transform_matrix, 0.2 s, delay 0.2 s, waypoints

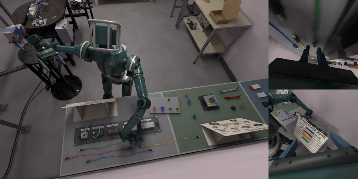R 331 -262 1361, 35 74 -58, 93 -19 32, 110. L 500 468 892, -21 67 -71, -95 -30 0, 25. Base. Camera 690 444 2099, -46 -15 -88, -36 93 3
right matrix: -0.129 0.928 0.351 0.331 0.647 -0.190 0.739 -0.262 0.752 0.322 -0.575 1.361; gripper: 0.110
left matrix: 0.215 -0.954 -0.208 0.500 -0.676 -0.299 0.674 0.468 -0.705 -0.004 -0.709 0.892; gripper: 0.025
base: 0.000 0.000 0.000

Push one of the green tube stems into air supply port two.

right matrix: -0.129 0.928 0.351 0.331 0.647 -0.189 0.739 -0.262 0.752 0.322 -0.575 1.361
left matrix: 0.216 -0.955 -0.206 0.500 -0.677 -0.298 0.673 0.468 -0.704 -0.006 -0.710 0.875
